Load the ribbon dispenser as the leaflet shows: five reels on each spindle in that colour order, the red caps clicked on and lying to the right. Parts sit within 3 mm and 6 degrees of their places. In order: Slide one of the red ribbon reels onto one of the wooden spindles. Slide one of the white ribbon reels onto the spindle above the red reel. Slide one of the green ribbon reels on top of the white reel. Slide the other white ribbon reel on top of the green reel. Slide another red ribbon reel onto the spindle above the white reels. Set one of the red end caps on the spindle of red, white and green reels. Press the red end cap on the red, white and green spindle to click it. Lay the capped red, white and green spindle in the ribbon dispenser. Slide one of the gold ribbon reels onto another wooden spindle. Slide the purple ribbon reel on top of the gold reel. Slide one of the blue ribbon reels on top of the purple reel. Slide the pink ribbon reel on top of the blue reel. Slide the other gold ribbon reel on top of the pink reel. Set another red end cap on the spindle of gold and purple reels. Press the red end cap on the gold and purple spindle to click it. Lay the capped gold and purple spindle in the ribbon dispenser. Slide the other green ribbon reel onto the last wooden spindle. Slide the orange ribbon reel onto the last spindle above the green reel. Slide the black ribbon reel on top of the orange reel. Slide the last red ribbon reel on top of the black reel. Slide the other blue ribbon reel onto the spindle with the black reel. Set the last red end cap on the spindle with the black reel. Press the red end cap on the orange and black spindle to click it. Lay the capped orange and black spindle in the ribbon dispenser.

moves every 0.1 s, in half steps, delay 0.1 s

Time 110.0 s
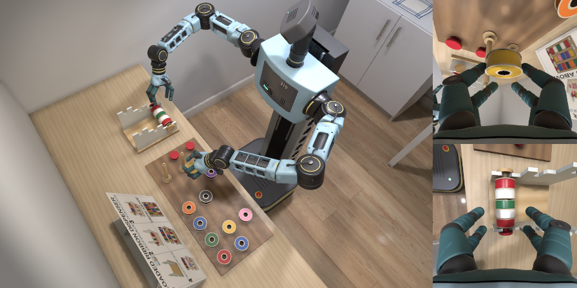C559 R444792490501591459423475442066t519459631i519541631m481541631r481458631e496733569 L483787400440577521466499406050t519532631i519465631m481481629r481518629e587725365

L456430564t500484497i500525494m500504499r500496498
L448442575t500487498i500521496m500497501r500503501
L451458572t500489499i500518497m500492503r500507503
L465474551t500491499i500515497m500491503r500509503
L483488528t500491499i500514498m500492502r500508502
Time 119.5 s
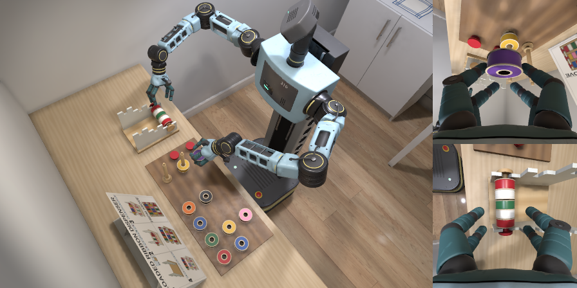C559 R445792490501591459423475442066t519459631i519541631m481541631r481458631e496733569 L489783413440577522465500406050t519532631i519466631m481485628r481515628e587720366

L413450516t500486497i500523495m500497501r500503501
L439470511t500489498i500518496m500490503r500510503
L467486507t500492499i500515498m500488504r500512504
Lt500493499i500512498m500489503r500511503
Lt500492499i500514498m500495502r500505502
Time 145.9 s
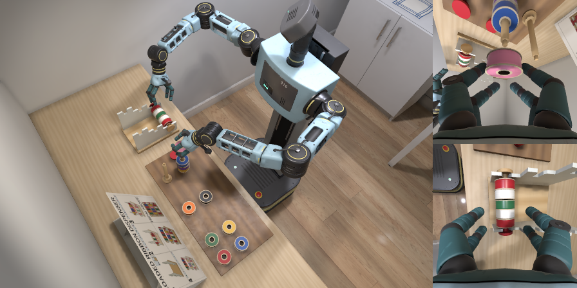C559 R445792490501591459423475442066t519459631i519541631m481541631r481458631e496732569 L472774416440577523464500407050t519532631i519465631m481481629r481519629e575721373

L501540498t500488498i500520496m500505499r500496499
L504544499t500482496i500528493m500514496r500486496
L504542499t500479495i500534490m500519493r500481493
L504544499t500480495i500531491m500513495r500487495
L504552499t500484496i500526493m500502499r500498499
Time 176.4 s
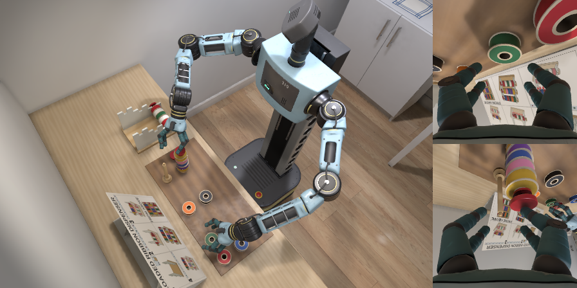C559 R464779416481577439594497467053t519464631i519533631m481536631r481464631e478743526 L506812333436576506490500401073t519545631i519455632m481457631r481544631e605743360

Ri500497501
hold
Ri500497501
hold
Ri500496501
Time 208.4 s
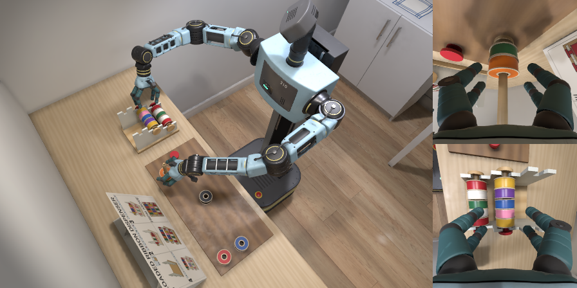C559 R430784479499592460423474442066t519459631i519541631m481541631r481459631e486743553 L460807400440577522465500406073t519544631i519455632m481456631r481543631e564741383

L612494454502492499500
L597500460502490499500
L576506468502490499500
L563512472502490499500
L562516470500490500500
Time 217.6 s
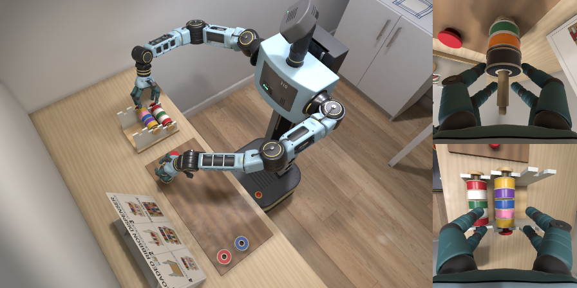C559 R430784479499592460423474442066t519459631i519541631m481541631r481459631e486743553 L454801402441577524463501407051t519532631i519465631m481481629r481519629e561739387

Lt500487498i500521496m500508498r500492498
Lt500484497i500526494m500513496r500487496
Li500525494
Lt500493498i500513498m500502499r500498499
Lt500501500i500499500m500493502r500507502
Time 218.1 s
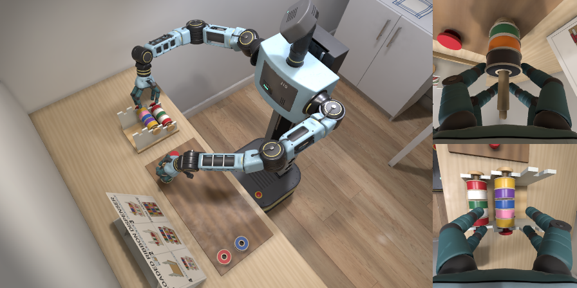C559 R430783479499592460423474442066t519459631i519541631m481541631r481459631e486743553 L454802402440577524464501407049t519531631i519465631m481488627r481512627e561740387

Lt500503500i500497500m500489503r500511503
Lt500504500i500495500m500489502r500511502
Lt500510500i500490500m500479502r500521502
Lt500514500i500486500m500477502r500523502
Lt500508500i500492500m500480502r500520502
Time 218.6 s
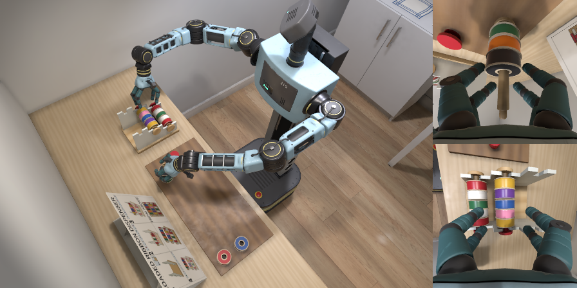C559 R430783479499592460423474442066t519459631i519541631m481541631r481459631e486743553 L454802402440577524464501407064t519538631i519458631m481473630r481527630e561740387

Li500499500m500487501r500513501
Li500504500
hold
hold
hold
L517494493
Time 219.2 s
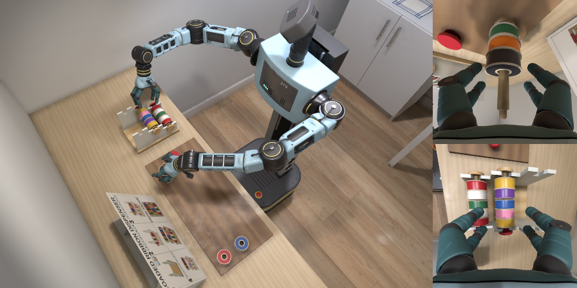C559 R430783479499592460423474442066t519459631i519541631m481541631r481459631e486743553 L454802402440577524464501407073t519544631i519455631m481456631r481544631e561740387

L541490482500496500500
L569486464500492500500
L592482443500490500500
L604480425500488500500
L604480411502488499500
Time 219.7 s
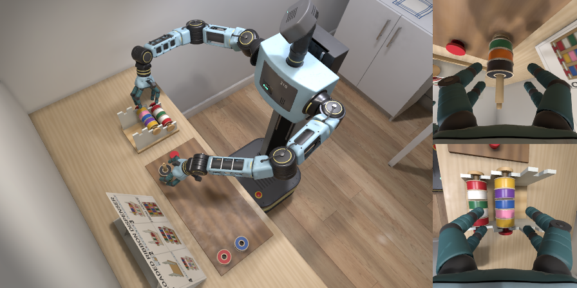C559 R430783479499592460423474442066t519459631i519541631m481541631r481459631e486743553 L464800396439577520468500405072t519544631i519456631m481456631r481544631e569735378

L597480402502484499500
L591484394502482499500
L579484395500480500500
L568488402499482498500
L555490416499486498500
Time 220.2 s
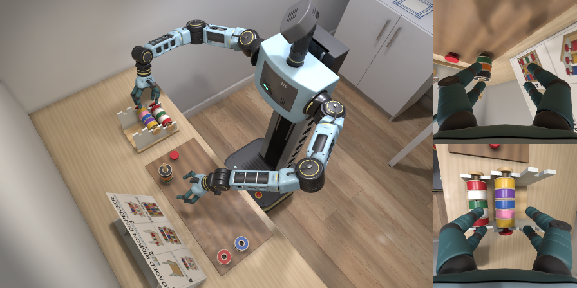C559 R430783479499592460423474442066t519459631i519541631m481541631r481459631e486743553 L481797377437576514478500402072t519544631i519456631m481456631r481544631e588729364

L542492434499488498500
L538494435500490500500
Re499502496 L544496426500488500500e537498490
L553500408500484500500
L564506395500480500500
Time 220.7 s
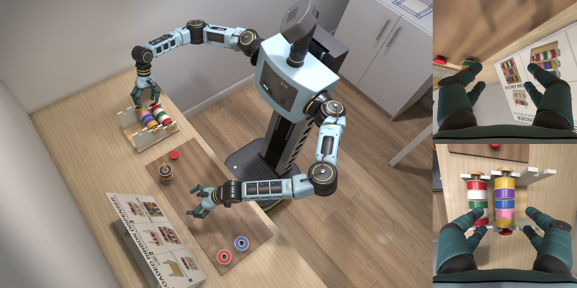C559 R430783479499592460423474442066t519459631i519541631m481541631r481459631e486743553 L490795361436577508487500401072t519544631i519456631m481456631r481544631e598729361

L570516387500480500500
L574524384500484500500
L574534386
L573544390500492500500
L573552397
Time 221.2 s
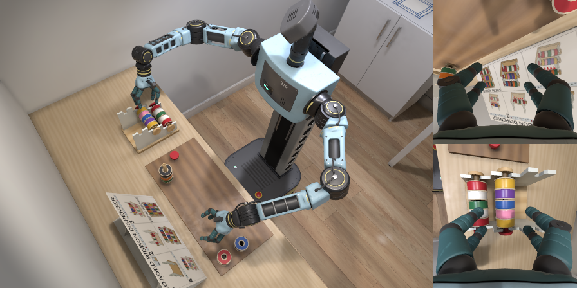C559 R430783479499592460423474442066t519459631i519541631m481541631r481459631e486743553 L505799336436577501499501400072t519544631i519456631m481456631r481544631e609732359

L570558402498494501500
L563558414
L552550434498496501500
L537536454
L521520478
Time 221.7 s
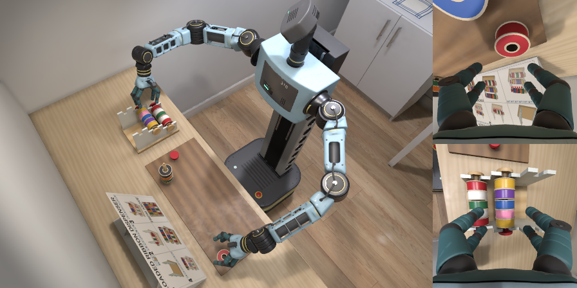C559 R430783478499592460423474442066t519459631i519541631m481541631r481459631e486743553 L517811318435576499502500400072t519544631i519456631m481456631r481544631e612741359

hold
hold
hold
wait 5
L499498502
hold
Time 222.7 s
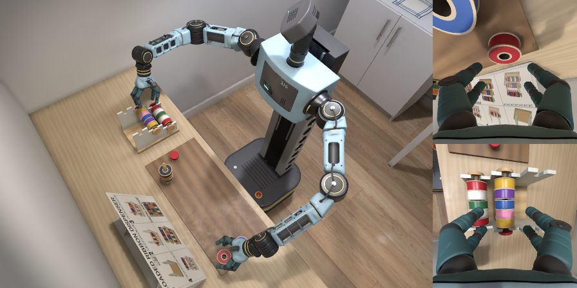C559 R430783479499592460423474442066t519459631i519541631m481541631r481459631e486743553 L519813316436576498503500400072t519544631i519456631m481456631r481544631e612742360

hold
hold
L501514502
L501530502
L501542502
L502540501
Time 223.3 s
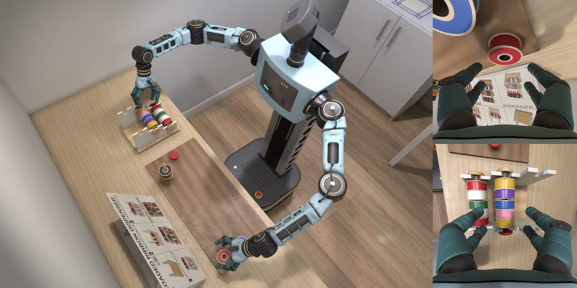C559 R430783479499592460423474442066t519459631i519541631m481541631r481459631e486743553 L518814316435576498503500400072t519544631i519456631m481456631r481544631e611744360

L501526502
L502512501
hold
hold
hold
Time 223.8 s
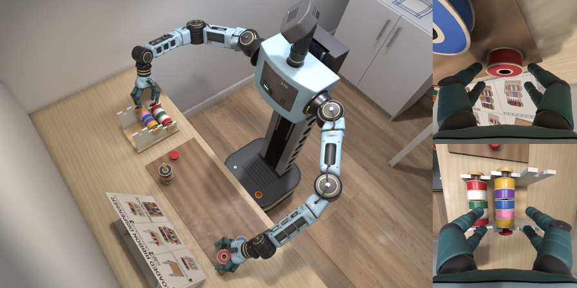C559 R430783479499592460423474442066t519459631i519541631m481541631r481459631e486743553 L518820316435576498503500400072t519544631i519456631m481456631r481544631e609747361

Lt500488500i500511500m500511500r500489500
hold
Lt500488500i500511500m500511500r500489500
Lt500495500i500510500
Lt500501500i500499500m500505500r500495500
Lt500499499i500501499m500502499r500498499
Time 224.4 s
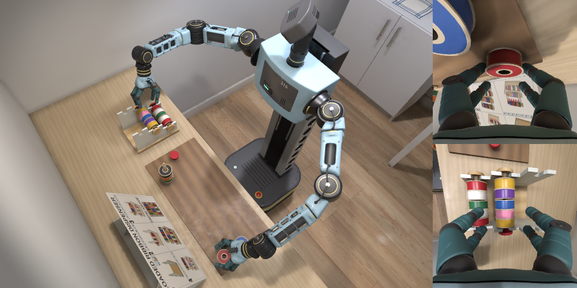C559 R430783479499592460423474442066t519459631i519541631m481541631r481459631e486743553 L518820316436576498503500400053t519534631i519464632m481467631r481533631e609747361

Lt500489498i500513497m500513497r500487497
Lt500481495i500527493m500525492r500475492
Lt500476494i500535489m500531489r500469489
Lt500478494i500535489m500523491r500477491
L498484507500502500500t500478495i500535490m500512496r500488496
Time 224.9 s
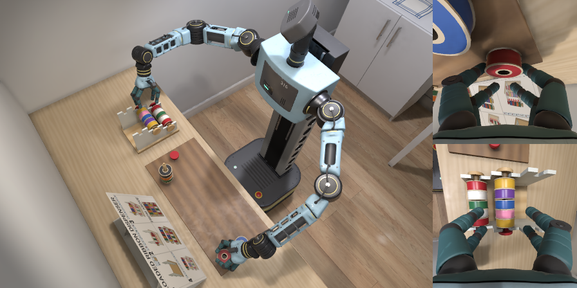C559 R430783479499592460423474442066t519459631i519541631m481541631r481459631e486743553 L518820316436576498503500400050t519531630i519465631m481488626r481512626e609747361

L492460515500506500500t500483497i500528493m500499502r500501502
L476436534500510500500t500487498i500522496m500493504r500507504
L458422559500510500500t500490499i500517497m500490504r500510504
L442420583500512500500t500492499i500514498m500488504r500512504
L431424596500514500500t500494500i500511499m500489503r500511503e480452495
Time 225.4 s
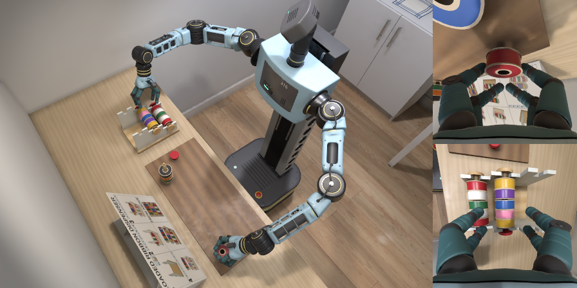C559 R430783478499592460423474442066t519459631i519541631m481541631r481459631e486743553 L515812320436577501499500400050t519531631i519464631m481489627r481511627e610742360

L427432601500516500500t500494499i500510499m500491502r500509502
L424440606500518500500t500493499i500512499m500496501r500503501
L422446609502518499500t500489498i500517497m500503499r500496499
L422448607502516499500t500485497i500524495m500511496r500489496
L432456598500514500500i500525495m500512496r500488496
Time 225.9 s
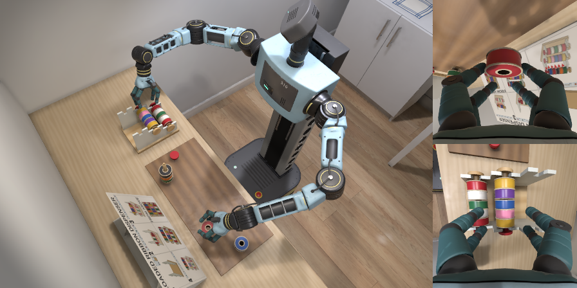C559 R430783479499592460423474442066t519459631i519541631m481541631r481459631e486743553 L499798341436577507488499401051t519531631i519464631m481479630r481521630e605733359

L443464580500510500500i500523495m500508497r500493497
L453470569501508502500t500488497i500520496m500500501r500501500
L456472564501508502500t500491498i500516497m500494502r500507502
L448470573501510502500t500493499i500513498m500490503r500510503
L437464586500512500500t500494500i500511499m500490503r500509503
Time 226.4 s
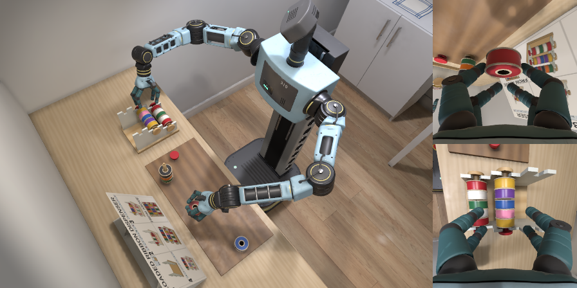C559 R430783479499592460423474442066t519459631i519541631m481541631r481459631e486743553 L487791358437577512481500402050t519531631i519464631m481487627r481513627e596729361

L428458599500514500500t500493499i500512498m500494501r500505501
L422456609500516500500t500490498i500517497m500502499r500498499
L421456611501516502500t500486497i500522496m500509497r500491498
L421456611501514502500t500485497i500524495m500511497r500490497
L422454609501512502500e415484561
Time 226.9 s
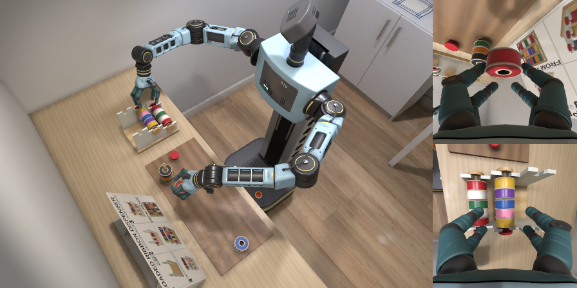C559 R430783479499592460423474442066t519459631i519541631m481541631r481459631e486743553 L472783378439577518471500404051t519531631i519464631m481482629r481518628e581727368

L424454608t500487498i500521496m500502500r500498500
L432460598500506500500t500490498i500517497m500495501r500505501
L445468580500506500500t500493499i500514498m500491503r500508503
L463476554t500494499i500511499m500490503r500510503
L481486530t500495499i500510499m500492502r500508502
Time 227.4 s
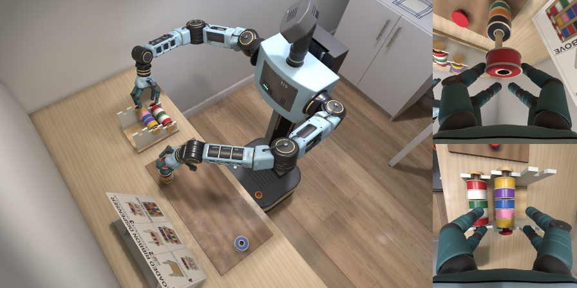C559 R430784479499592460423474442066t519459631i519541631m481541631r481459631e486743553 L456775399441577523465500406050t519531631i519464631m481485628r481515628e566724381

L495492512t500492499i500513499m500498501r500503501
Lt500490498i500518497m500504499r500496499
Lt500486497i500524495m500511497r500489497
Lt500485497i500526494m500511496r500488496
Lt500486497i500523495m500507497r500493497
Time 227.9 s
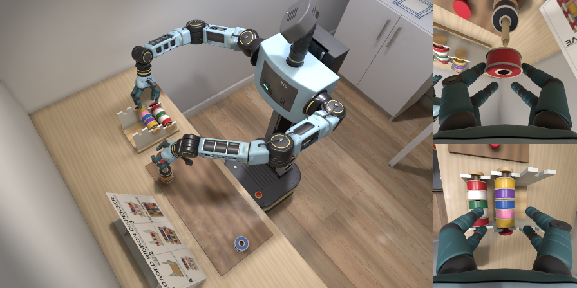C559 R430783479499592460423474442066t519459631i519541631m481541631r481459631e486743553 L454774403441577523464500407051t519531631i519464631m481483629r481518629e563723384

Lt500489498i500519497m500499500r500501500
Lt500491499i500515498m500493503r500507503
Lt500493499i500512498m500490503r500510503
Lt500494500i500510499m500490503r500510503
Lt500494499
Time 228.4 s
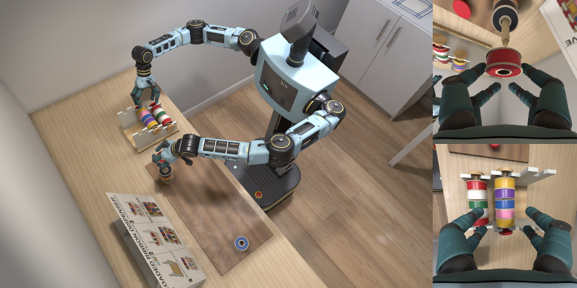C559 R430783479499592460423474442066t519459631i519541631m481541631r481459631e486743553 L454774403440577523464500407051t519531631i519464631m481484629r481516629e563723384

Lt500492499i500514498m500499500r500501500
Lt500488498i500519497m500507498r500493498
L506498498t500485497i500524495m500511496r500489496
Lm500510497r500490497
Lt500487497i500521496m500504499r500496499
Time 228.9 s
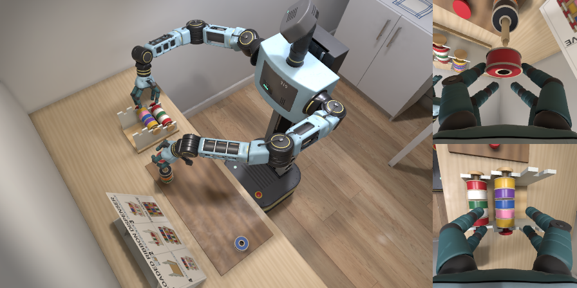C559 R430783479499592460423474442066t519459631i519541631m481541631r481459631e486743553 L454774403440577523464500407050t519531631i519464631m481483629r481517629e563723384

Lt500490498i500517497m500497501r500503501
Lt500492499i500514498m500492503r500508503
Lt500494499i500511498m500491502r500509502
Lt500495499i500510499m500492502r500508502
L504502499
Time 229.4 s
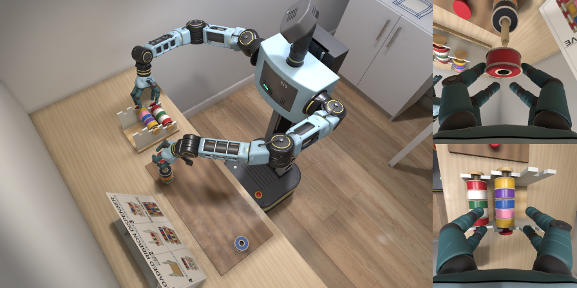C559 R430783479499592460423474442066t519459631i519541631m481541631r481459631e486743553 L454774403440577523464500407051t519531631i519464631m481482629r481518629e563723384

L503516497t500492499i500515498m500501500r500499500
L501532498498500499500t500488498i500521496m500508498r500492498
L501542498t500484496i500527494m500514495r500486495
L502544499i500526494
L504542499t500486497i500522495m500504498r500496498
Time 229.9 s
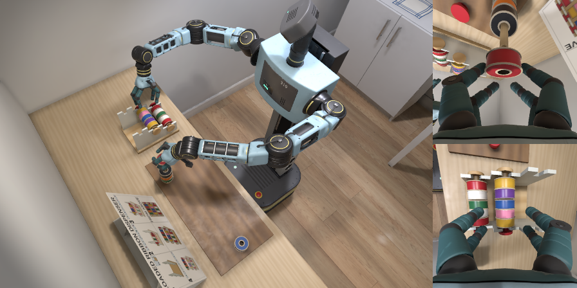C559 R430783479499592460423474442066t519459631i519541631m481541631r481459631e486743553 L454778402441577523464500407050t519531631i519464631m481484628r481516628e563725384

L504542501t500490498i500518497m500495502r500505502
L504552501t500492499i500514498m500490504r500510504
L504562501t500494500i500512499m500489504r500511504
L504566499t500495500i500510499m500491503
L504558499t500493499i500512499m500496501r500504501
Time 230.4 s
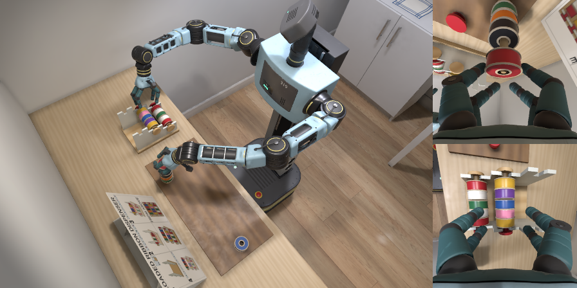C559 R430783479499592460423474442066t519459631i519541631m481541631r481459631e486743553 L454788402441578523463500407051t519531631i519464631m481483629r481517629e562731385

L504538501t500491498i500515497m500502499r500498499
L504518501t500488498i500519497m500507498r500494498
Lt500488497i500521496m500508497r500493497
Li500520496m500506498
Lt500489498i500518497m500501500r500499500
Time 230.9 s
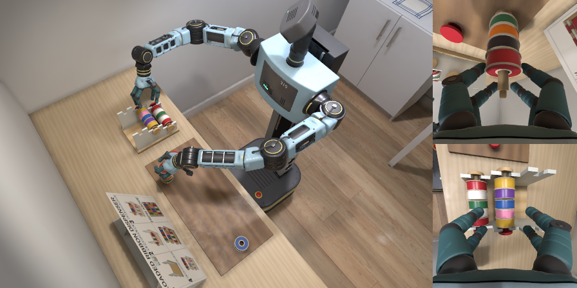C559 R430783479499592460423474442066t519459631i519541631m481541631r481459631e486743553 L454796402441577523464499407050t519531631i519464631m481483629r481517628e561735386

Lt500491498i500516497m500498501r500502501
Lt500495499i500508499m500498500r500501500
Lt500499500i500501500m500500499
Lt500502500i500498500m500499500r500501500
Lt500504500i500496500m500497500r500504500
Lt500511500i500490500m500483502r500518502
Lt500516500i500485500m500475503r500524503
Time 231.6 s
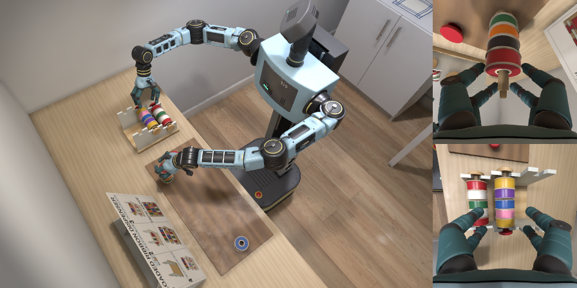C559 R430783479499592460423474442066t519459631i519541631m481541631r481459631e486743553 L454796402441578523464499407057t519534631i519461631m481483628r481518628e561735386

Lt500509500i500491500m500477503r500523503
Li500499500m500484502
Li500505499r500508500
Lt500499500m500496500r500504500
hold
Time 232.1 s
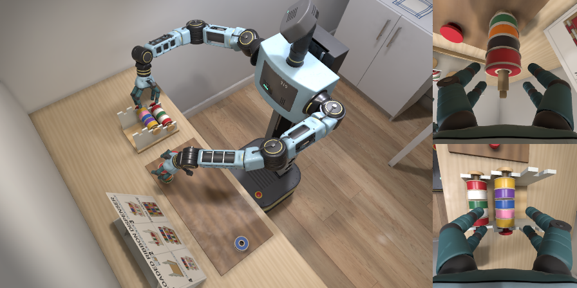C559 R430783479499592460423474442066t519459631i519541631m481541631r481459631e486743553 L454796402441578523464499407075t519545631i519454631m481458632r481542631e561735386

hold
L517494493m500499500
L541490482501496502500
L571486466501492502500
L598484450500490500500
L615484435502488499500
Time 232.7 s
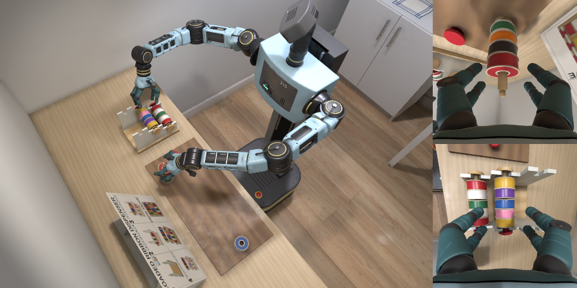C559 R430784479499592460423474442066t519459631i519541631m481541631r481459631e486743553 L458795400440577521466499406072t519544631i519456631m481456631r481543631e566732381

L618486425502488499500
L616490416502484499500
L612494411502482499500e602468449
L604494411502480499500e594476459
L591496418499482498500
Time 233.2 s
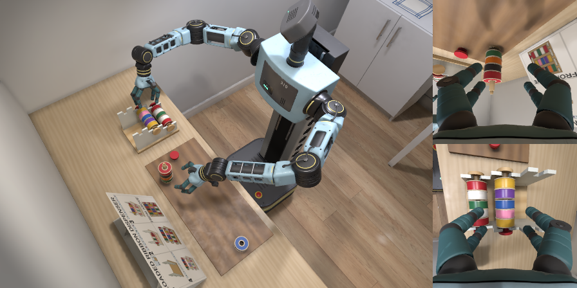C559 R430783479499592460423474442066t519459631i519541631m481541631r481459631e486743553 L478793386438577516474499403072t519544631i519456631m481456631r481543631e586723365

L576498431499486498500
L559500444499490498500
L555502445500490500500
L561504437500488500500
L576510423500484500500
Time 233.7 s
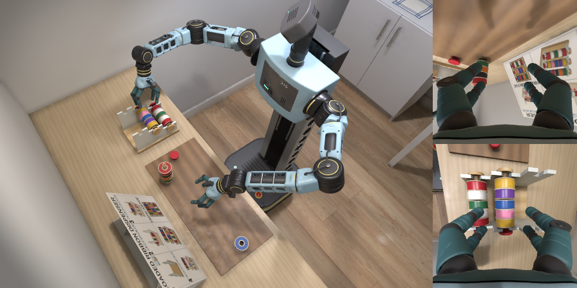C559 R430783479499592460423474442066t519459631i519541631m481541631r481459631e486743553 L496792370437577509486499401072t519544631i519456631m481456631r481543631e602721360

L590516413502480499500
L596526407502480499500
L598534406500484500500e579520499
L596542407500490500500
L595548409500494500500
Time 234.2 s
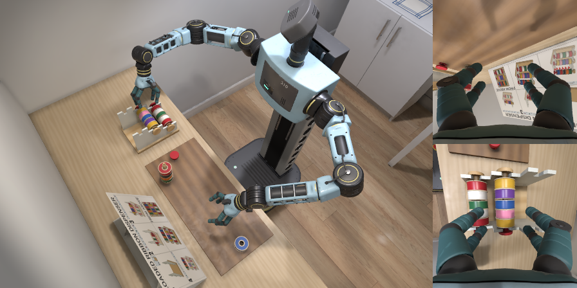C559 R430783479499592460423474442066t519459631i519541631m481541631r481459631e486743553 L513796352436577501498500400072t519544631i519456631m481456631r481543631e619724358

L594556414500494500500
L591562418
L582560429498494501500
L567552444
L546536462
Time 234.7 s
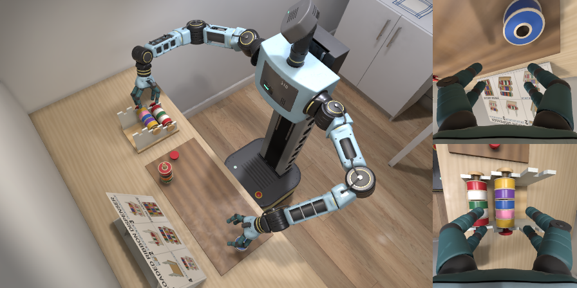C559 R430783479499592460423474442066t519459631i519541631m481541631r481459631e486743553 L531808334436576499502500400072t519544631i519456631m481456631r481543631e631731360

L525520478
hold
hold
hold
hold
hold
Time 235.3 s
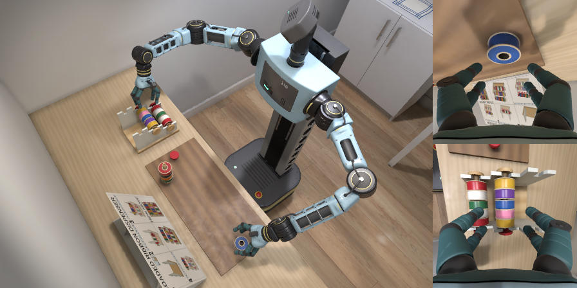C559 R430783478499592460423474442066t519459631i519541631m481541631r481459631e486743553 L537813329436576498503500400072t519544631i519456631m481456631r481543631e633734360

hold
hold
hold
L499498504
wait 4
L501516502
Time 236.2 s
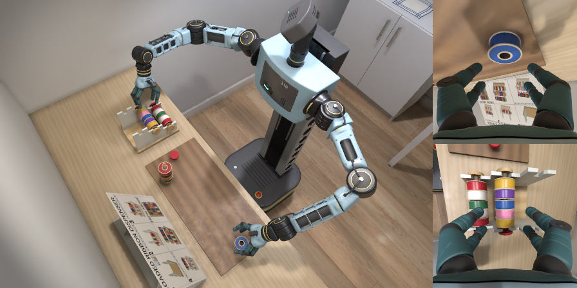C559 R430783479499592460423474442066t519459631i519541631m481541631r481459631e486743553 L536813329436576498503500400072t519544631i519456631m481456631r481543631e632733360

L501532504
L501542504
L502538501
L502526501
hold
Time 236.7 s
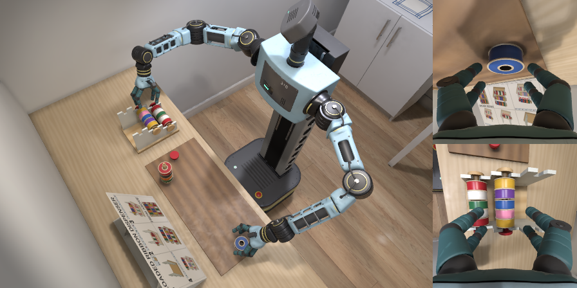C559 R430783478499592460423474442066t519459631i519541631m481541631r481459631e486743553 L536819330436576498503500400072t519544631i519456631m481456631r481543631e630736360

hold
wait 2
Lt500488500i500513500m500511500r500488500
hold
Lt500488500i500513500m500511500r500488500
Lt500499500i500502500m500501500r500498500
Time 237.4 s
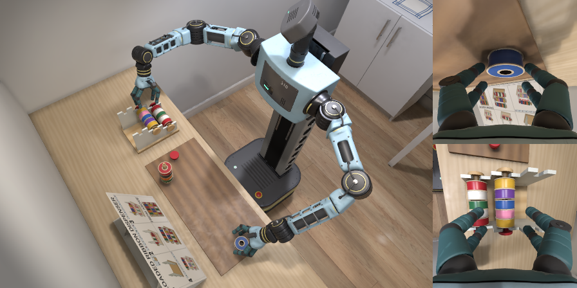C559 R430783479499592460423474442066t519459631i519541631m481541631r481459631e486743553 L536820330436576498503500400057t519536631i519463631m481463632r481537631e630736360

Lt500492499i500513498m500511498r500489498
Lt500484496i500526494m500523494r500477494
Lt500478494i500534490m500531490r500469490
Lr500477491
L497484505500502500500t500475493i500537487m500517493r500484493
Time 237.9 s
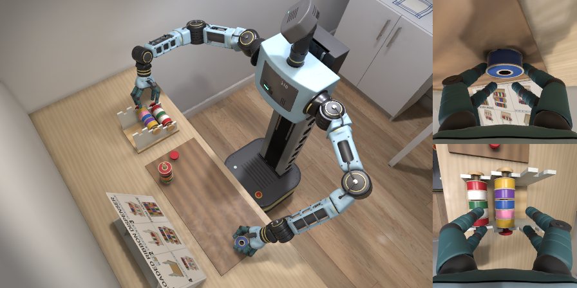C559 R430783479499592460423474442066t519459631i519541631m481541631r481459631e486743553 L536820330436576498503500400050t519533631i519466631m481479629r481520629e630736360

L489460511500506500500t500479496i500532491m500502500r500498500
L469434529500510500500t500484497i500527494m500495503r500504503
L445420549500512500500t500487498i500522495m500491504r500509504
L426418568500514500500t500490499i500518497m500489504r500511504e466462491
L412424579500516500500t500492500i500515498m500488504r500512504
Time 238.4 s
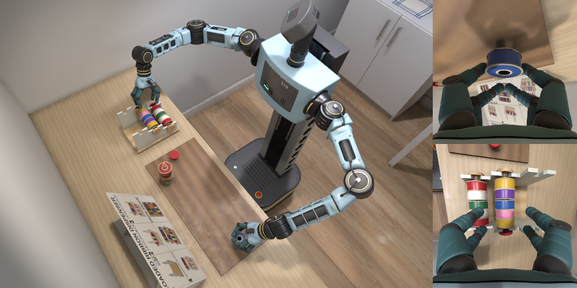C559 R430783478499592460423474442066t519459631i519541631m481541631r481459631e486743553 L532812333436576501499500400050t519531630i519466631m481490626r481509626e630733360

L405430585500518500500t500492500i500514498r500509503
L401436590500518500500t500489499i500517497m500497501r500502501
L402442589500518500500t500486497i500523495m500505498r500495498
L406448586500516500500t500485496i500524494m500508497r500492497
L419458574500512500500t500486497i500523495r500494498
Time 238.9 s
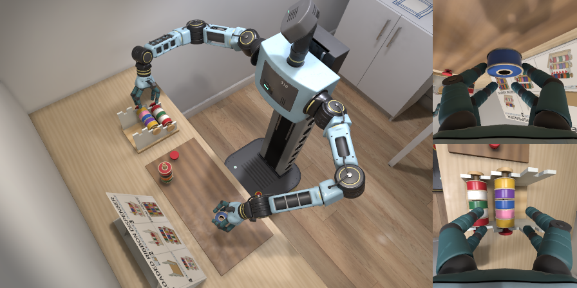C559 R430783478499592460423474442066t519459631i519541631m481541631r481459631e486743553 L512798350436577508487500401050t519532632i519465631m481480629r481518629e618726358

L436466561501508502500i500522496m500502500r500498500e440480506
L442470553501508502500t500489498i500520496m500498501r500502501e440484508
L439470556501508502500t500490498i500519496m500496501r500504501e435484512
L425464567500510500500i500517497m500495501r500505501e424486517
L412460580500512500500t500491498m500495501r500505501e411486525
